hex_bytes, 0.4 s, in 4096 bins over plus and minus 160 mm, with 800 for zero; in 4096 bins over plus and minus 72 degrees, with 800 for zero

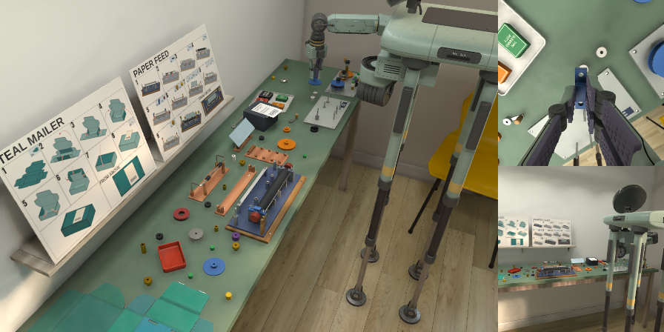R 301 911 1897, 0 100 1, 91 -1 41, 13. Base. Camera 1826, 0 61 80, 100 0 0

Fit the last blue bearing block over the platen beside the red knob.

39E45E7B180080A733EE0800800800
